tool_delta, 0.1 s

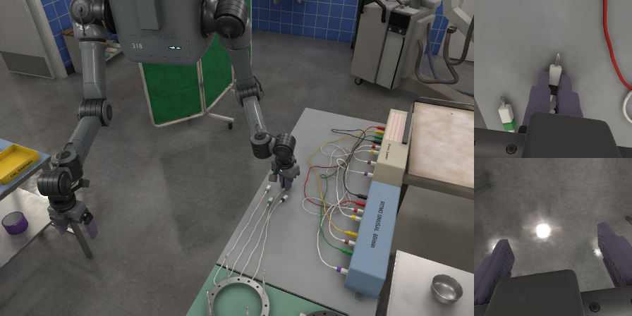R -523 895 724, 0 100 0, -98 0 19, 94. L 156 977 991, 9 99 10, 72 0 -70, 11. Base. Camera 996, -2 65 76, 100 3 0

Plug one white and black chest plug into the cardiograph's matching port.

L504502483499500507489 B500500500
